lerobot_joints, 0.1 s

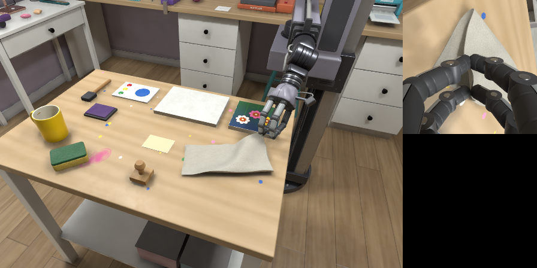R joints -92 18 10 -17 -45 36, 76 683 829, 18 71 -68, 38 58 72, 0, tips 18 -5 147, 18 6 148, -18 8 149, -18 -7 148. Torso joints 665. Camera 72 1314 1340, 24 -71 -66, -94 -33 1
{"j1.pos": -92.1, "j2.pos": 17.6, "j3.pos": 10.0, "j4.pos": -17.2, "j5.pos": -45.0, "j6.pos": 36.5, "grip.pos": 0, "thumb_x.pos": 18.4, "thumb_y.pos": -4.6, "thumb_z.pos": 147.3, "index_x.pos": 18.4, "index_y.pos": 5.7, "index_z.pos": 148.0, "middle_x.pos": -18.4, "middle_y.pos": 7.9, "middle_z.pos": 148.5, "ring_x.pos": -18.4, "ring_y.pos": -7.3, "ring_z.pos": 148.4, "t1.pos": 665.0}

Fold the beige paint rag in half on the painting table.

{"j1.pos": -91.9, "j2.pos": 23.0, "j3.pos": 15.4, "j4.pos": -13.7, "j5.pos": -50.2, "j6.pos": 35.2, "grip.pos": 0, "thumb_x.pos": 18.4, "thumb_y.pos": 9.3, "thumb_z.pos": 140.7, "index_x.pos": 18.4, "index_y.pos": -15.7, "index_z.pos": 137.1, "middle_x.pos": -18.4, "middle_y.pos": -15.0, "middle_z.pos": 136.8, "ring_x.pos": -18.4, "ring_y.pos": 15.4, "ring_z.pos": 136.7, "t1.pos": 666.6}
